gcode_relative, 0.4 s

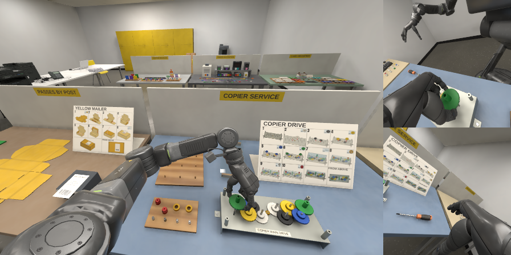R 406 -413 221, 42 2 -91, 91 4 42, 96, tips 15 -12 123, 21 106 124, 4 106 125, -13 107 122, -28 104 102. L 393 110 138, -16 2 -99, 18 98 0, 31, tips 15 -14 124, 15 -76 125, 6 -45 63, -10 -43 56, -22 -42 51. Base. Head 38 30. Camera 82 54 609, 66 53 -52, 62 -79 -2

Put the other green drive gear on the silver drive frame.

T2 G91 G1 X0.4 Y0.2 Z-4.4 A0.0 B0.0 C0.0 S15.3
